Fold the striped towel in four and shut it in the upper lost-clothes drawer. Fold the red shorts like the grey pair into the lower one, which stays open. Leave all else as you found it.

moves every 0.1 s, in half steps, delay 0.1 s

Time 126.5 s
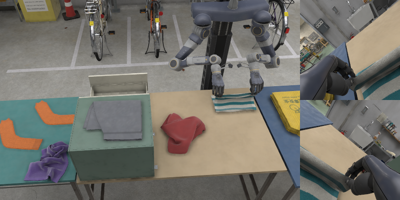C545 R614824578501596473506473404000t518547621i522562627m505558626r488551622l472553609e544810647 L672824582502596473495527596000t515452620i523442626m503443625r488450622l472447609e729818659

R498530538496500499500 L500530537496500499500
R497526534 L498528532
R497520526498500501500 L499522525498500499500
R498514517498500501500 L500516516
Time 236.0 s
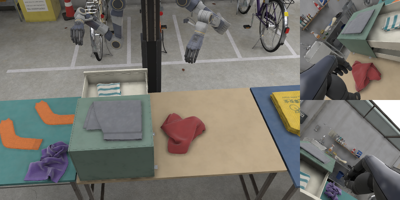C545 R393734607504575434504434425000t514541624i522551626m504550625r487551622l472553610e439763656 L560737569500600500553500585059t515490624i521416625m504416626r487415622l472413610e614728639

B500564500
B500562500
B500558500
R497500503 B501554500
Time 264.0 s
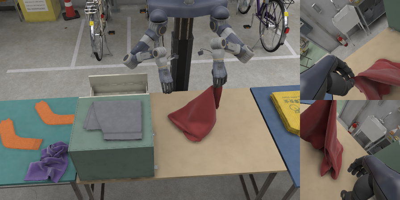C545 R525795565501600501532501405049t515515624i521579626m504579626r487579621l473582609e462786628 L591767540500600500494500600000t515455622i520440625m504443623r488445622l472443610e648756600

hold
L499500504
hold
hold
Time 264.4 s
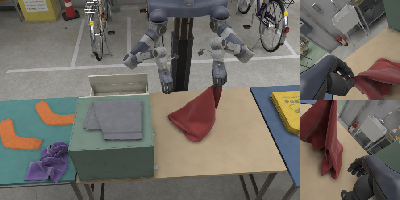C545 R525795565501600501532501405049t515515624i521579626m504579626r487579621l473582609e462786628 L591767540500600500494500600000t515455622i520440625m504443623r488445622l472443610e648756600

hold
hold
hold
hold
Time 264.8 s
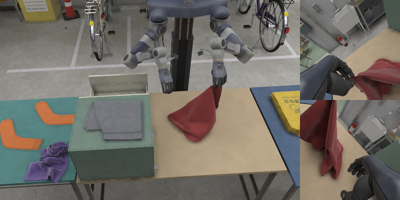C545 R525795565501600501532501405049t515515624i521579626m504579626r487579621l473582609e462786628 L591767541500600500494500600000t515455622i520440625m504443623r488445622l472443610e648756600

hold
hold
R501496502 L501494502
R501488502e501488498 L501486502e500488500
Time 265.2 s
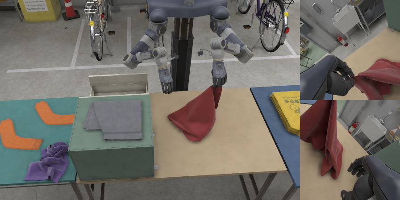C545 R525795565501600501532501405049t515515624i521579626m504579626r487579621l473582609e462786628 L591767541500600500494500600000t515455622i520440625m504443623r488445622l472443610e648756600

R501476504e501476498 L501476502e500476500
R501464504e501466498 L501464504e500466500
R501456504e501458496 L501454504e500460500
R501448502e500452492 L501446504e498454499
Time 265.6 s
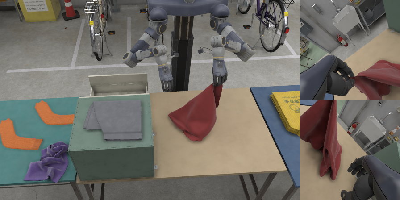C545 R525790565501600501532501405049t515515624i521579626m504579626r487579621l473582609e462781627 L591762540500600500494500600000t515455622i520440625m504443623r488445622l472443610e648751600

R501452502e500454494 L501452504e498456499
R501458502e501458498 L501458502e500460500
R501460504e502460499 L501458502e500460500
R501460504e502460499 L501456502e500460500
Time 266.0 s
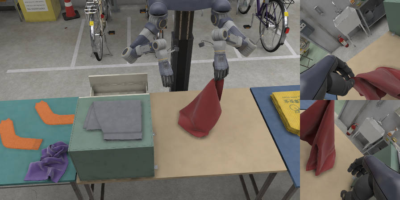C545 R525780565501600501532501405049t515515624i521579626m504579626r487579621l473582609e462771626 L591752540500600500494500600000t515455622i520440625m504443623r488445622l472443610e648742600

R501458504e501458498 L501456504e500460500
R501456502e501458498 L501456504e500460500
R501456502e501458498 L501456504e500458500
R501458502e501458498 L501456502e500458500
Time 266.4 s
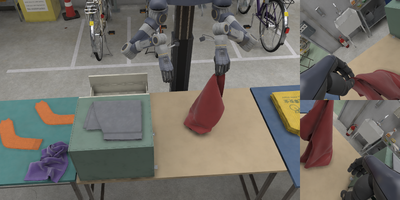C545 R525769565501600501532501405049t515515624i521579626m504579626r487579621l473582609e462760626 L591741540500600500494500600000t515455622i520440625m504443623r488445622l472443610e648730600

R501460504e499458498 L501456502e500460500
R501462504e500460500 L501458502e500462500
R501460502e502460499 L501458504e500460500
R501460502e502460499 L501458504r500501500e500460500
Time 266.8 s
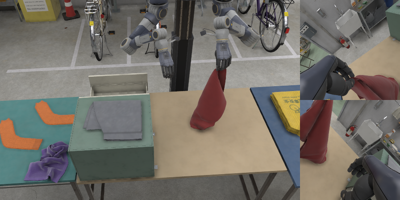C545 R525762565501600501532501405049t515515624i521579626m504579626r487579621l473582609e462753626 L591734540500600500494500600000t515455622i520441625m504443623r488445622l472443610e648724600

R501458504e501460498 L501458504e500460500
R501460504e501460498 L501458504e500462500
R501466502e501464502 L501464502e501464502
R501476502e502470508 L501476502e501472504
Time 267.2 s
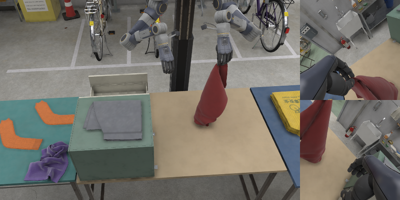C545 R525753565501600501532501405049t515515624i521579626m504579626r487579621l473582609e462744626 L591725540500600500494500600000t515455622i520441625m504443623r488446622l472443610e648715600

L501488504
hold
hold
R501496502
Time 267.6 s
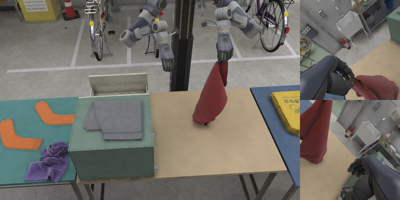C545 R525750565501600501532501405049t515515624i521579626m504579626r487579621l473582609e462741628 L591722541500600500494500600000t515455622i520441625m504443623r488446622l472443610e648711600

hold
hold
hold
hold
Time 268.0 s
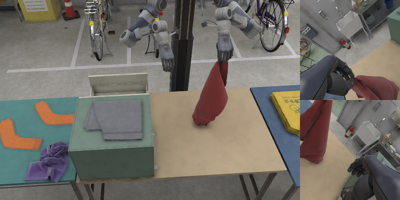C545 R525750565501600501532501405049t515515624i521579626m504579626r487579621l473582609e462741628 L591722540500600500494500600000t515455622i520441625m504443623r488446622l472443610e648711600

R501498504496498499500t500499500m500501500r500501500
R501500504493496496500t500498500i500501500m500502500r500502500l500501500
R500502506490494493500
R500502508487492491500t500498500i500502500r500502500l500502500
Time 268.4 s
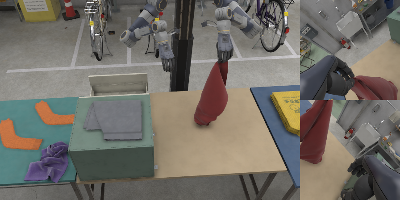C545 R525750565502600498533498406051t515514624i521579626m504580626r487580621l473582609e462742630 L591722540500600500494500600000t515455622i520441625m504443623r488446622l472443610e648711600

R500504508485488490500l500501500
R500506508482488488500t500498500i500502500m500502500r500502500l500502500
R500506508482488488500l500501500
R500504506482488488500t501498500i500502500m500502500r500502500l500502500
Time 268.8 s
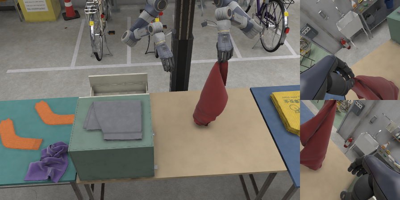C545 R525751565510599487540484410054t514512624i521581626m504581626r487582621l473584609e464749641 L591722540500600500494500600000t515455622i520441625m504443623r488446622l472443610e648711600

R500504506482488488500
R500506508482488488500t500498500i500502500m500502500r500502500
R502506508482488488500
R500506506482488488500t500498500i500502500m500502500r500502500l500502500e524518549
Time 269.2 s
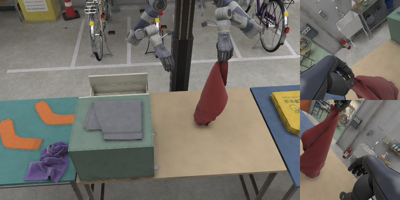C545 R525753566521595476546469417058t515511624i521583626m504583626r487584621l472586609e469756655 L591722540500600500494500600000t515455622i520441625m504443623r488446622l472443610e648711600

R500506506482488488500
R500506506482488488500t500498500i500502500m500502500r500502500l500502500
R500506506482488488500
R500506506482488488500t500498500i500502500m500502500l500501500
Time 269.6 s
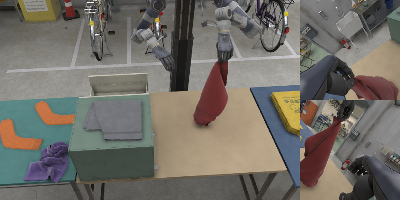C545 R526754566532588465550453427062t515509624i521585626m504585626r487586621l472589609e476760666 L591722540500600500494500600000t515455622i520441625m504443623r488446622l472443610e648711600

R502506506482488488500e504496530
R502506508480486489500t500498500i500502500m500502500r500502500l500501500e447464527
R500508508482486488500t500498500l500501500e419448522
R496508507484488488500t500498500i500502500m500502500r500502500l500501500e435454514
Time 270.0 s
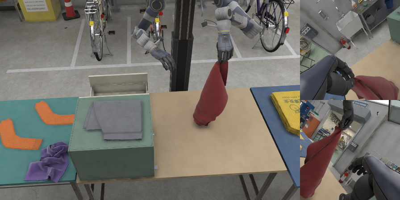C545 R527755567543579457551439439065t515507624i521587626m504587626r487587621l472590609e474757674 L591722540500600500494500600000t515455622i520441625m504443623r488446622l472443610e648711600

R497506505485490490500e462470506
R499506504485492490500t500498500r501501500l500501500e480482501
R504504505487492491500i500501500e489492499
R503500503490494494500t500499500e495496497
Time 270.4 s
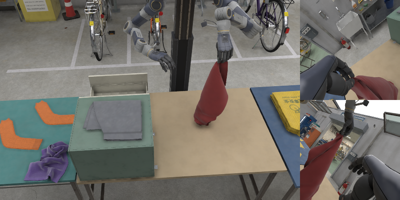C545 R526756567552570452550429451069t515505624i521589626m504589626r487589621l472591609e464750676 L591722540500600500494500600000t515455622i520441625m504443623r488446622l472443610e648711600

Rr500501500
hold
R501500504
hold
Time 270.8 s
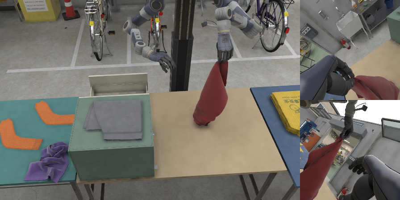C545 R526757567555567450550426455070t515504624i521589626m504589626r488590621l472591608e463749676 L591722540500600500494500600000t515455622i520441625m504443623r488446622l472443610e648711600

hold
hold
R503498503
R504498505
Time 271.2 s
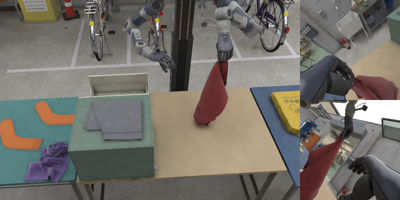C545 R526757567555567450550426455070t515504624i521589626m504589626r488590621l472591608e463749676 L591722540500600500494500600000t515455622i520441625m504443623r488446622l472443610e648711600

hold
hold
hold
hold
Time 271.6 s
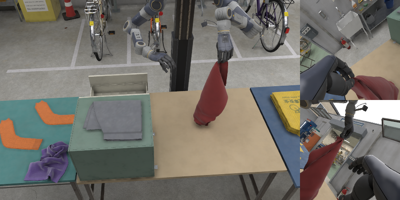C545 R527757568555567450550426455070t515504624i521589626m504589626r488590621l472591608e463749676 L591722540500600500494500600000t515455622i520441625m504443623r488446622l472443610e648711600

hold
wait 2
R501494504 L501492504
R501482504e497484497 L501480504e500484500
R501466502e499466496 L501464502e500468500
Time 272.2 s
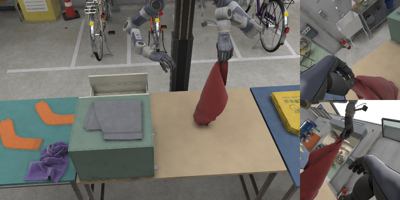C545 R527756568555567450550426455070t515504624i521589626m504589626r488590621l472591608e463749676 L591722540500600500494500600000t515455622i520441625m504443623r488446622l472443610e648711600

R501456502e501458496 L501454504e500456500
R501456504e501458496 L501456504e500458500
R501464504e501464498 L501464504e500464500
R501480504e501478498 L501478504e501480502
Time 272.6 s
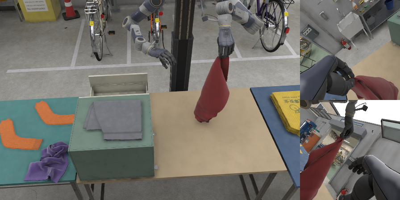C545 R527747568555567450550426455070t515504624i521589626m504589626r488590621l472591608e463739676 L591712540500600500494500600000t515455622i520441625m504443623r488446622l472443610e648701600

Le500494500
hold
hold
L501496502
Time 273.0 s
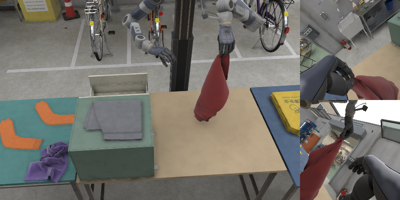C545 R527746568555567450550426455070t515504624i521589626m504589626r488590621l472591608e463738676 L591711541500600500494500600000t515455622i520441625m504443623r488446622l472443610e648700600

hold
hold
hold
L499496502498496501500
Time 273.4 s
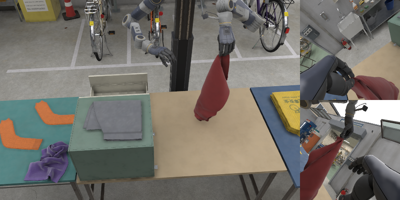C545 R527745568555567450550426455070t515504624i521589626m504589626r488590621l472591608e463738677 L591711540500600500494500600000t515455622i520441625m504443623r488446622l472443610e648700600

L496498501498490501500
L494498500500486500500
L491498498500482500500
L489498499500478500500
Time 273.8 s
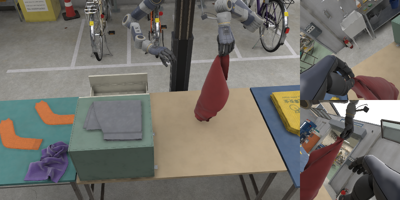C545 R527745568555567450550426455070t515504624i521589626m504589626r488590621l472591608e463738677 L590711540500600500488500599000t515455622i520441625m504443623r488446622l472443610e646699599

L489498497500476500500i500511497
L487496497500476500500
L487498497500476500500l500501500
L489498497498476501500t502488495m500502500
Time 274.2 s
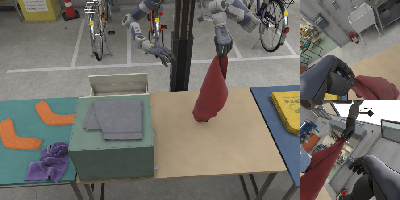C545 R527745568555567450550426455070t515504624i521589626m504589626r488590621l472591608e463738677 L587711539500600500471500596000t515455622i521442625m504443623r488446622l472443610e641698597

L489498497498476501500
L489498497500476500500
L489498499500476500500t502487495i499510496m500503499r500501500e470484490
L487498497500476500500l501501500e468484490
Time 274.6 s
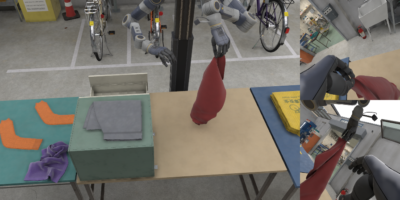C545 R527745568555567450550426455070t515504624i521589626m504589626r488590621l472591608e463738677 L584711537500600500454500589000t516456622i521442625m504444624r488446622l472444610e634696594

L489498497500476500500i499511496e466486491
L489500497500476500500
L489498497499476498500
L489496499498478501500e471482493
